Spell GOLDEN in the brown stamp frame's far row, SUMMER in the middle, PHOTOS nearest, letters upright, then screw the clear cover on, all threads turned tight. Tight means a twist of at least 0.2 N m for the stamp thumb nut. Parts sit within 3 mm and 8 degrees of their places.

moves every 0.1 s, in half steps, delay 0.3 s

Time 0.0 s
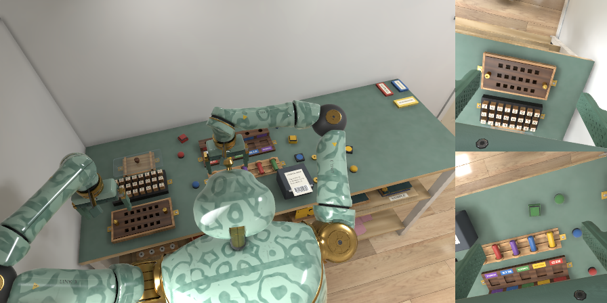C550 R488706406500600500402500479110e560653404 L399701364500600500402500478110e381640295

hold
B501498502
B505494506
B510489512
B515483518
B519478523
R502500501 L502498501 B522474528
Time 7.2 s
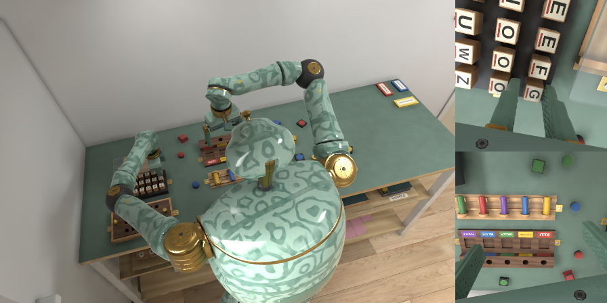C550 R485706440500600500411500454110e555653456 L409773452500600500477500597026e401709381

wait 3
L501498498
hold
hold
L501498498499502502485
hold
L502502497500500500500
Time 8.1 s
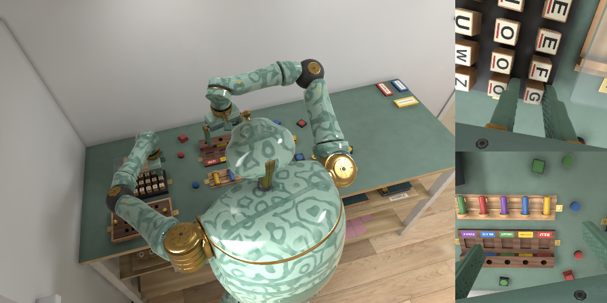C550 R485706440500600500411500454110e555653456 L409774452500600500477500597026e401710381

hold
L502496497
L502482497
L502466497
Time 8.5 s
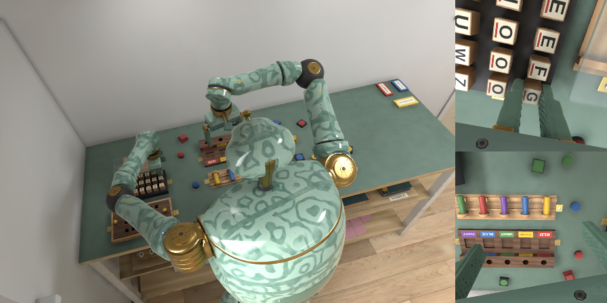C550 R485706440500600500411500454110e555653456 L409774453499600500478499597018e401709381

L500450496
L496442491
L486452476
L474472457
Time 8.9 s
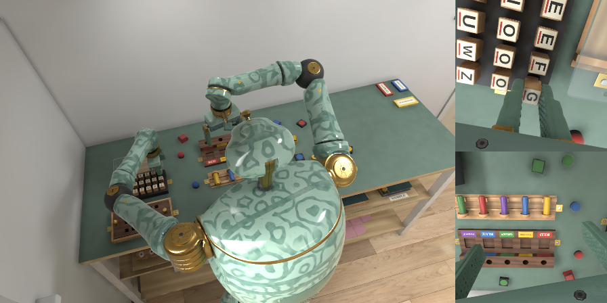C550 R485706440500600500411500454110e555653456 L409769452499600500478500597018e400708380

L461488439
L453494425
L450498418
L450500418
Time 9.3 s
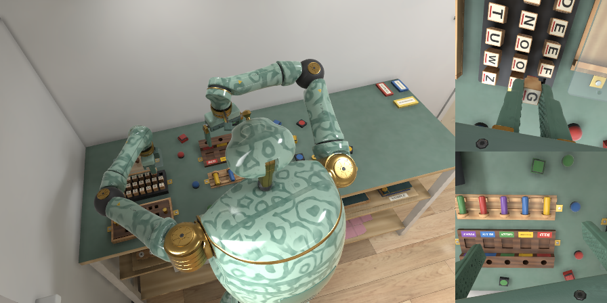C550 R485706440500600500411500454110e555653456 L405761446499600500478499597018e396703375

L450500418
L452500419
L452500419
L451500421
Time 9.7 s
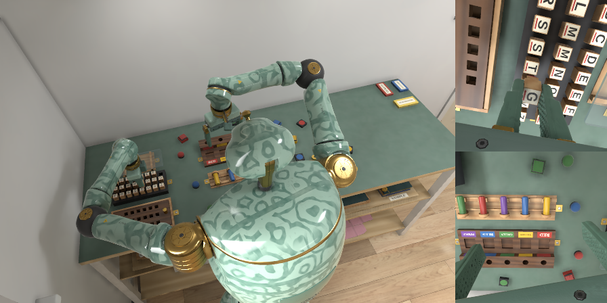C550 R485706440500600500411500454110e555653456 L394761429499600500478499597018e388702358

L456500429
L463502440
L476508461
L487516479499500502500
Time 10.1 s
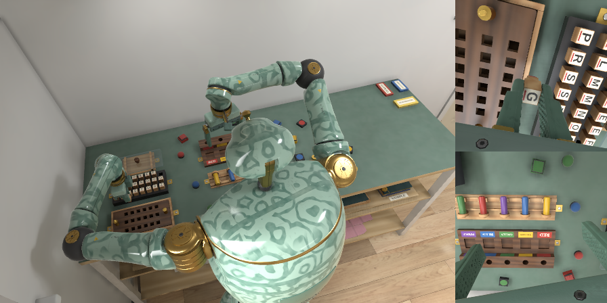C550 R485706440500600500411500454110e555653456 L385761414499600500478499597018e384702341

L496526491e500500496
L499530497
L500518500
hold
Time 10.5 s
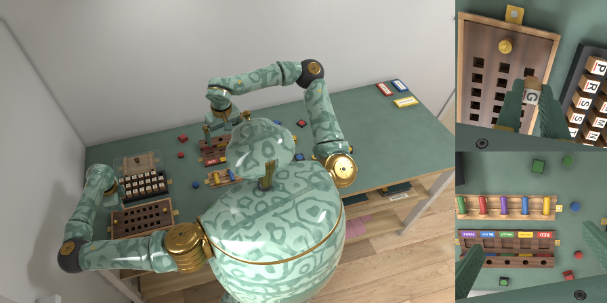C550 R485706439500600500411500454110e555653456 L379763405499600500478500597018e384701332

hold
L504504500
L507512500500498500500
L505518499
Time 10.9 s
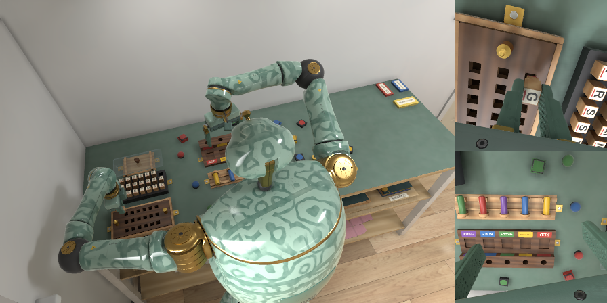C550 R485706440500600500411500454110e555653456 L379767405499600500478500598018e384702333

L503520499
L500524500
L500524500
L501514498
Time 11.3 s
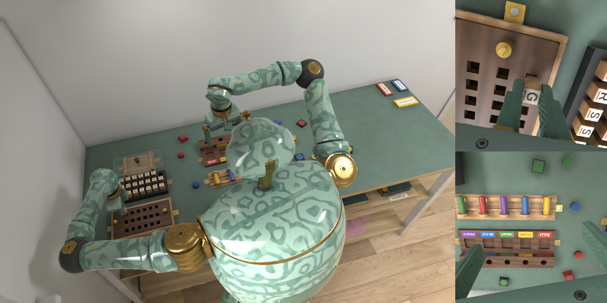C550 R485706440500600500411500454110e555653456 L379770405499600500477500597018e384703333

hold
hold
L500498500500500500510
L500500500500500500508
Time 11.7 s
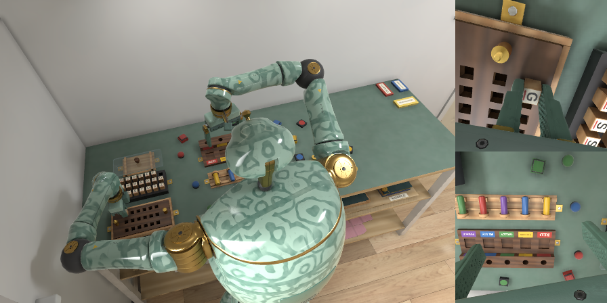C550 R485706440500600500411500454110e555653456 L379774405499600500477500597018e384704333

hold
hold
L501494498
L501474498
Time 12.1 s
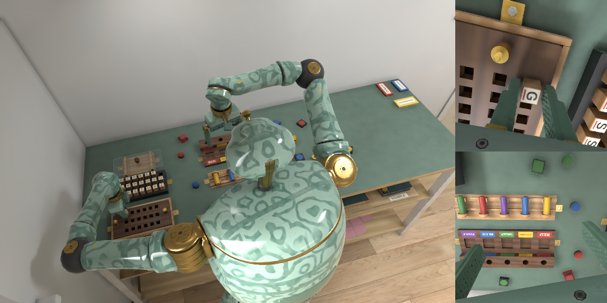C550 R485706440500600500411500454110e555653456 L379774405499600500477500597026e384704333

L502456504
L514462524
L525478549
L536492574
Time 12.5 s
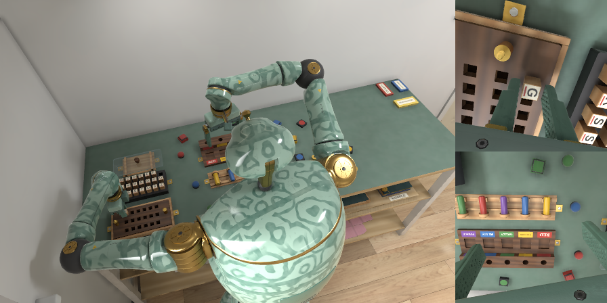C550 R485706440500600500411500454110e555653456 L379771405499600500477500597026e384704333

L543498589
L549500595
L548498594
L542498584503502499500
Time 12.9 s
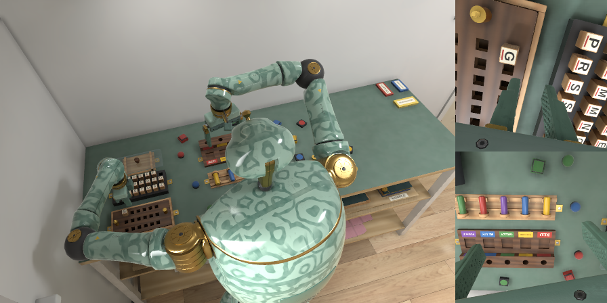C550 R485706440500600500411500454110e555653456 L385767417499600500477500597026e384703342

L535500568
L524506546
L514512524
L505528507
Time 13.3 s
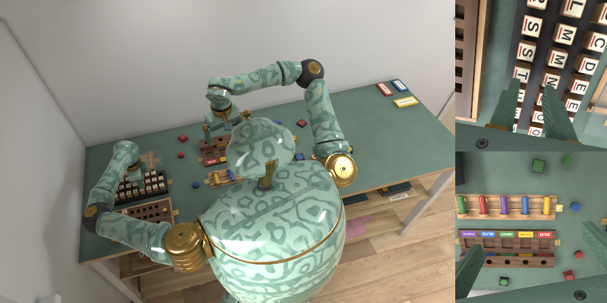C550 R485706440500600500411500454110e555652456 L395767436499600500478500598026e389705361

L500538500
L500528500
L500510500
hold
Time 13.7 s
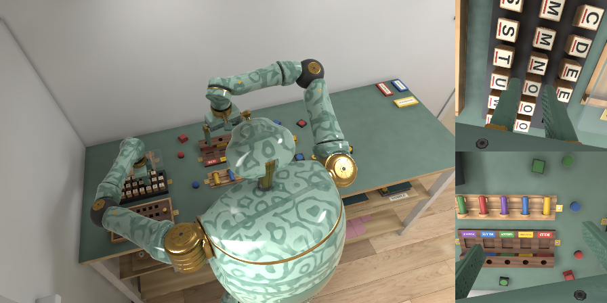C550 R485706440500600500411500454110e555653456 L397770441499600500478500598026e393708368

hold
L501498498500500500485
hold
hold
hold
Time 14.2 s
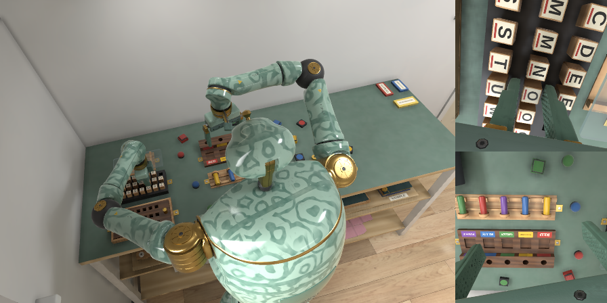C550 R485706440500600500411500454110e555653456 L397774441499600500478499598026e393709368

L500496500
L500482500
L501466498500500500504e494476499
L500450496
L499444490
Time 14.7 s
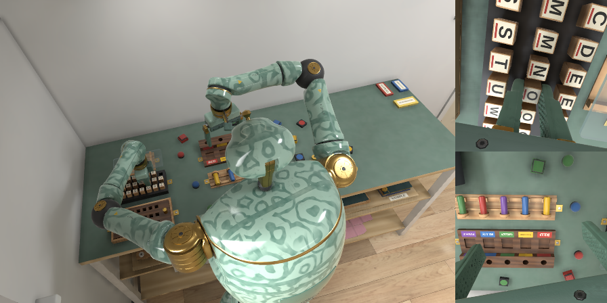C550 R485706440500600500411500454110e555653456 L397773441499600500478500598018e393709368

L493454473
L484470452
L475486431
L472496415
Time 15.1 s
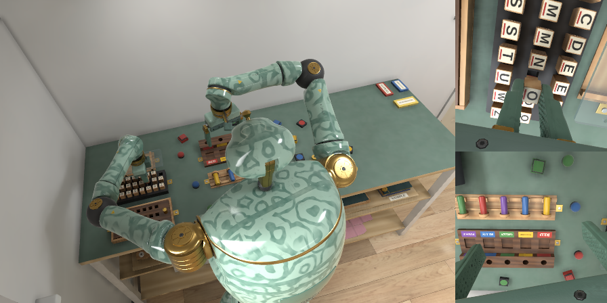C550 R485706440500600500411500454110e555653456 L397764440499600501478499598018e391704367

L472500408
L471500410
L475502419
L479504433
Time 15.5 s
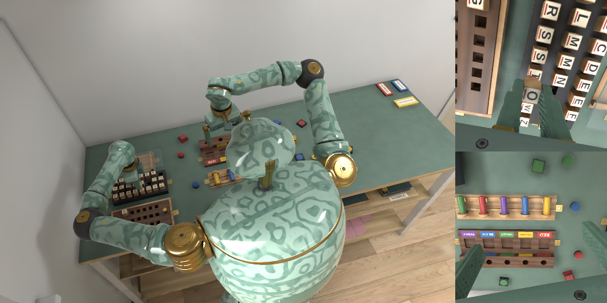C550 R485706440500600500411500454110e555653456 L392760426499600501478499598018e386701353

L485508454
L492516474
L497530489
L499536497499500502500
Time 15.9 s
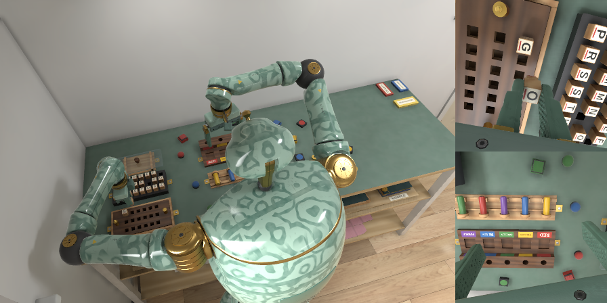C550 R485706439500600500411500454110e555653456 L387761411499600501478499597018e384700336

L500524500
L500508500
hold
hold
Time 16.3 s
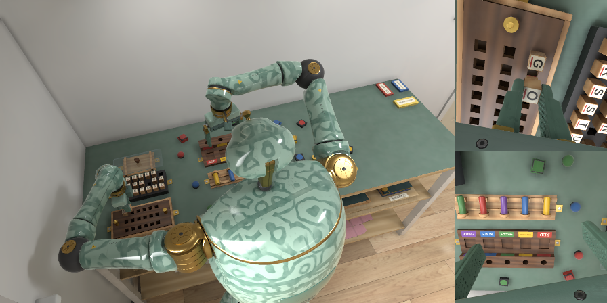C550 R485706440500600500411500454110e555653456 L386766406499600500478500598018e384702333

L502510501500498500500
L502522501
L500526500
L498524499
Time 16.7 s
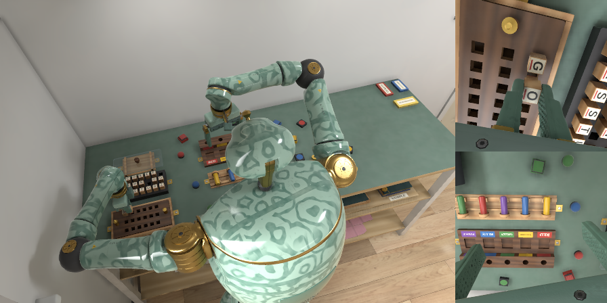C550 R485706440500600500411500454110e555653456 L385768406499600500478500597018e384703334

L500514500
L500504500
hold
hold
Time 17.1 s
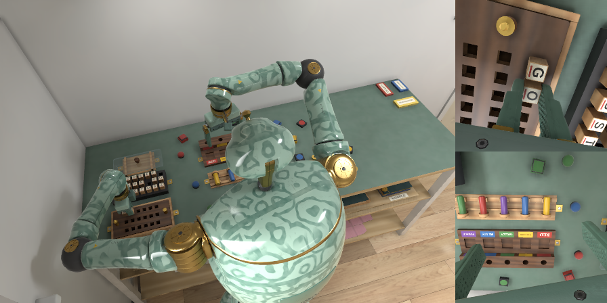C550 R485706440500600500411500454110e555653456 L385774406499600500477500597018e384705334

L501498498500500500510
L501498498500500500508
hold
hold
L500486500
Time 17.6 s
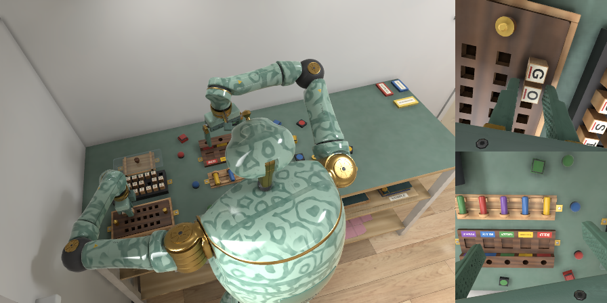C550 R485706440500600500411500454110e555653456 L385774406499600500477500597028e384705334

L502464501
L497458510
L487470527
L473486547501500498500
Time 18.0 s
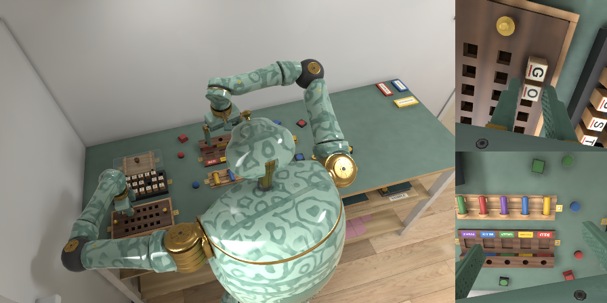C550 R485706440500600500411500454110e555653456 L385772406499600500477500597026e384704334

L465496565
L461498572
L460500574e515502582
L462500570
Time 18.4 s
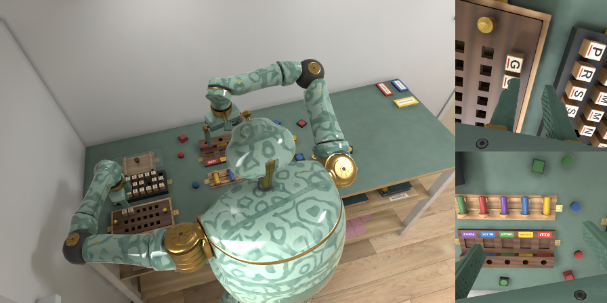C550 R485706439500600500411500454110e555653456 L382766412499600500477500597026e384703339

L467500562
L475504543
L485510526
L492520514
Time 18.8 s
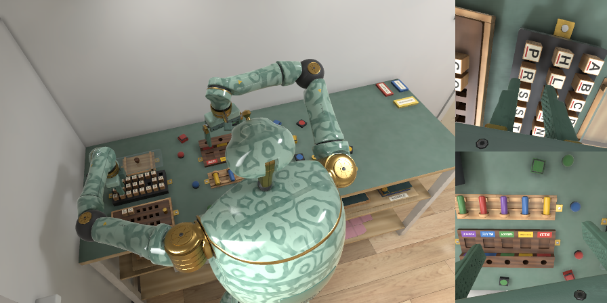C550 R485706440500600500411500454110e555653456 L373766429500600500477500597026e387704356

L495536504
L500536500
hold
L501502498
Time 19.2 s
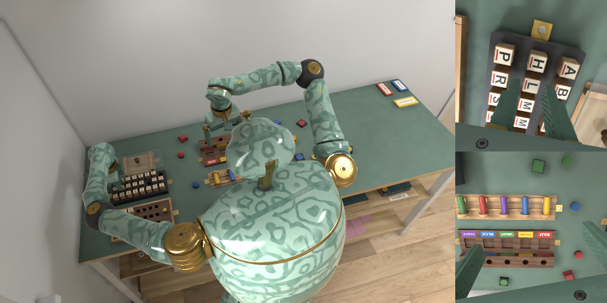C550 R485706440500600500411500454110e555653456 L370770434500600500477500597026e391706365

hold
hold
L500500500500500500485
hold
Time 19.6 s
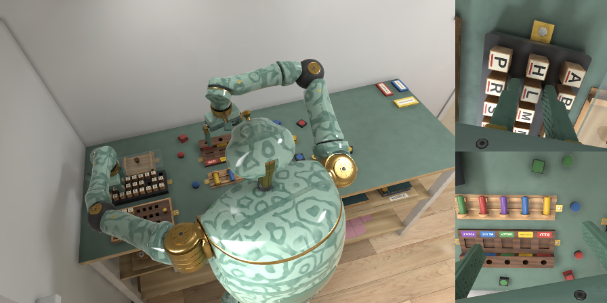C550 R485706440500600500411500454110e555653456 L370773434500600500477500597026e391708365

hold
hold
L501490498
L501474498500500500504
L503456499
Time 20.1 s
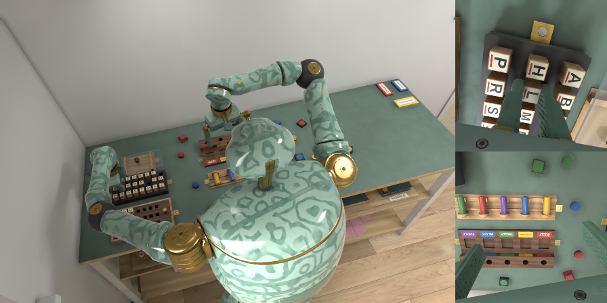C550 R485706440500600500411500454110e555653456 L370773434500600500477500597018e391708365

L505444496
L511448488
L523464472
L537480455
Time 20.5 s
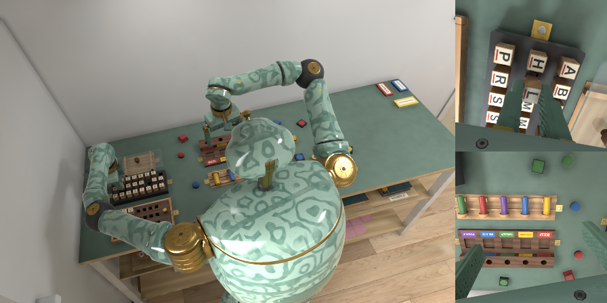C550 R485706440500600500411500454110e555653456 L370767434499600501477499597018e391706364

L549492438
L556498431
L558500427
L555502432e490488437
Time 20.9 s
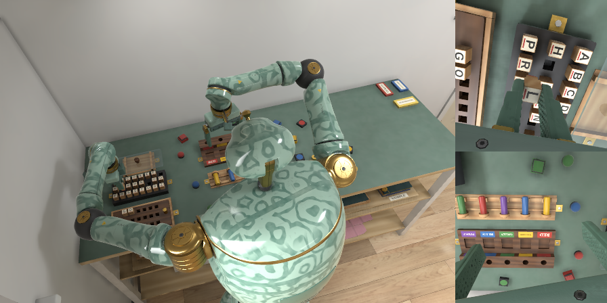C550 R485706440500600500411500454110e555653456 L375760429499600501477499597018e387702356

L547502442
L535506458
L522514473
L512524486
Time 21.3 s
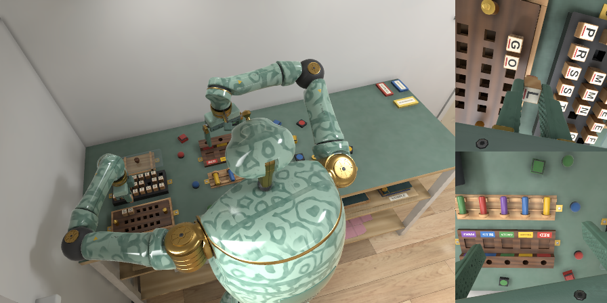C550 R485706439500600500411500454110e555653456 L388760412499600501477499597018e384701341

L505536496
L501532498
L500516500
hold
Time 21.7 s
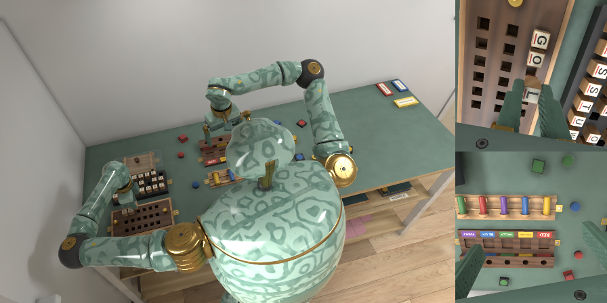C550 R485706440500600500411500454110e555653456 L392763408500600500477500597018e384701335

hold
hold
L500508500
L500520500
L498526499
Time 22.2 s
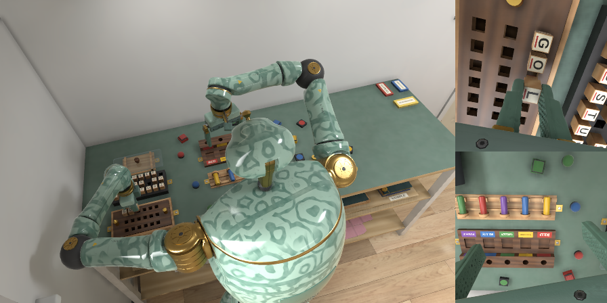C550 R485706440500600500411500454110e555653456 L392768407500600500477500597018e384703335

L498524499
L500516500501500503500
hold
L501500498500500500500
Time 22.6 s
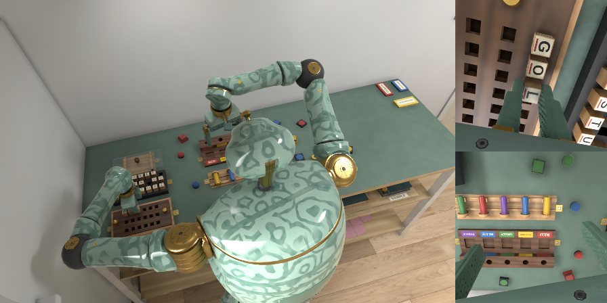C550 R485706440500600500411500454110e555653456 L391772407500600500477500597018e384704336

L501498498
hold
L500498500500500500510
L500498500500500500508
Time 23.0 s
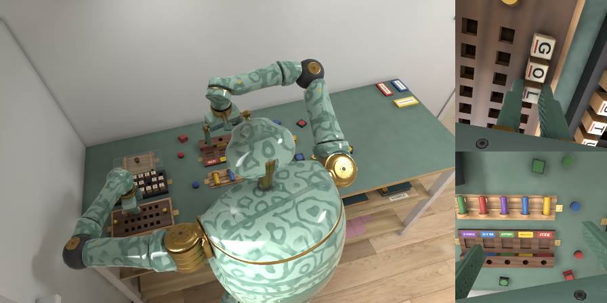C550 R485706440500600500411500454110e555653456 L391774408499600500477499597018e384705336

hold
hold
L501496498
L501476498
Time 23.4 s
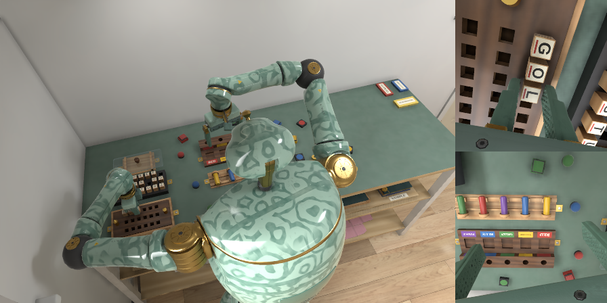C550 R485706440500600500411500454110e555653456 L391774408499600500477500597026e384705336

L501458503
L494462527
L488478553
L480490579
L476498595
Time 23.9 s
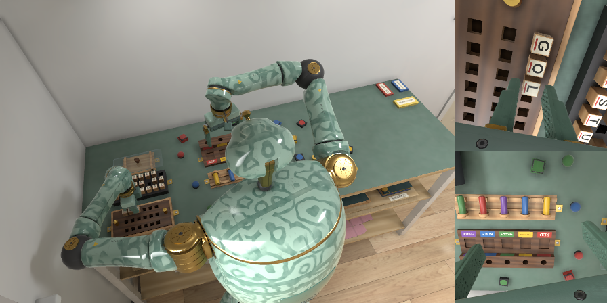C550 R485706440500600500411500454110e555653456 L391770407499600500477499597026e384703336

L475500603
L476500602
L478500591
L481502574
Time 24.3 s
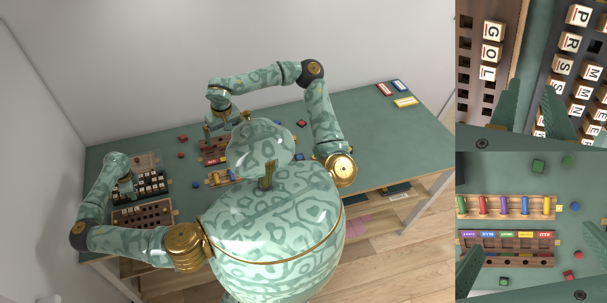C550 R485706440500600500411500454110e555653456 L387766423499600500477500597026e386704351

L486506549
L492514526
L497528510
L499540502
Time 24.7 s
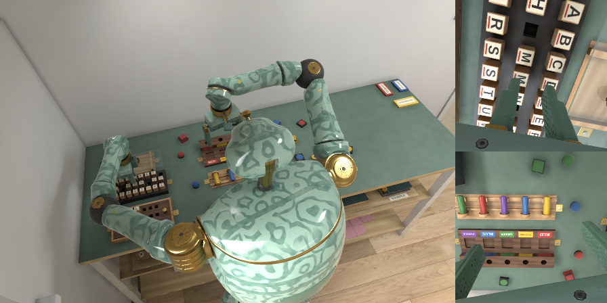C550 R485706440500600500411500454110e555653456 L383766441500600499477500597026e394706371

L500528500
L498510499
hold
hold
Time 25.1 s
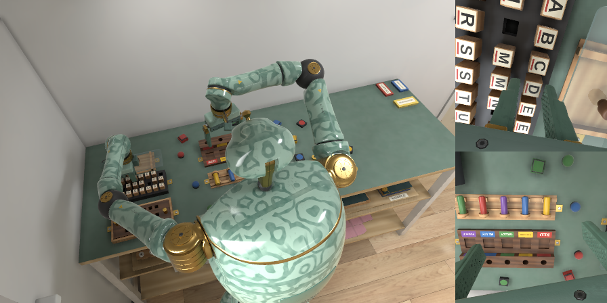C550 R485706439500600500411500454110e555653456 L382771446499600500477500597026e397709376

L501498498500502500485
hold
L500498500500500500500
hold
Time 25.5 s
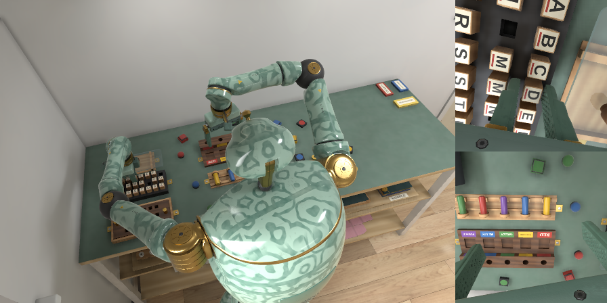C550 R485706440500600500411500454110e555653456 L382774446499600500477499597026e398709375

L500496500
L501482498e496484500
L503466499
L502450497
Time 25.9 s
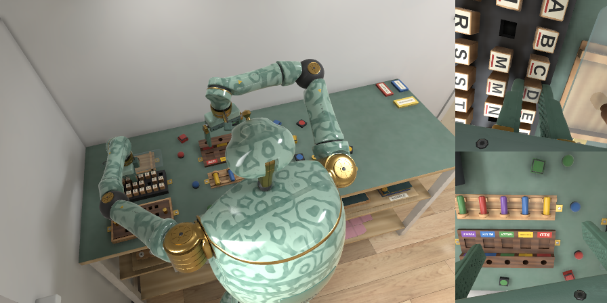C550 R485706440500600500411500454110e555653456 L382773446499600500478500597018e398709376

L506444490
L514452471
L523470448
L532486424
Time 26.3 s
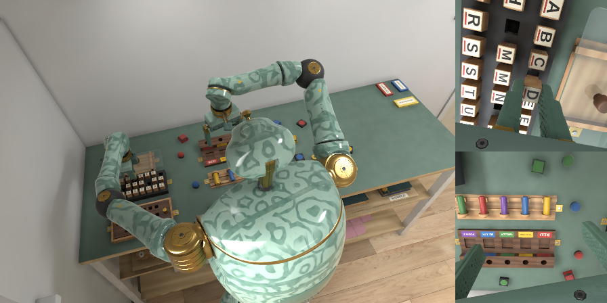C550 R485706440500600500411500454110e555652456 L382767446499600500478499597018e396706375

L541496408
L545500401
L544500403
L539502412
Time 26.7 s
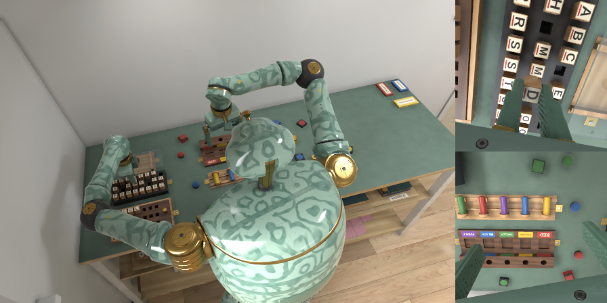C550 R485706440500600500411500454110e555652456 L387760433498600501478499597018e389702363

L533504427
L522510450
L513518473
L504530489
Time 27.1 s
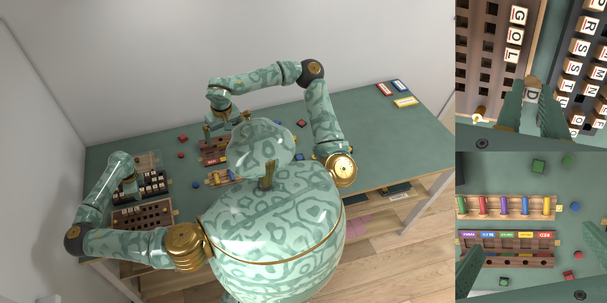C550 R485706440500600500411500454110e555653456 L395760416498600501478499597018e384701344

L500538496
L501526498
hold
hold
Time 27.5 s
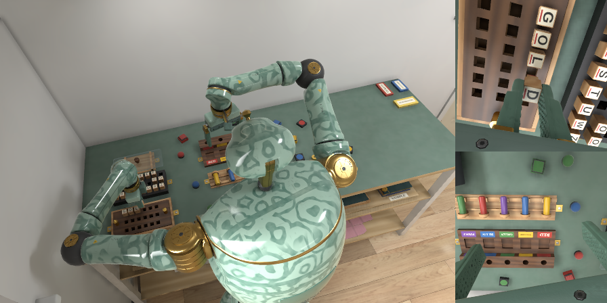C550 R485706440500600500411500454110e555652456 L398765409499600500478500597018e384702338

hold
L499512502
L499524502500498500500
L500528500
L500524500
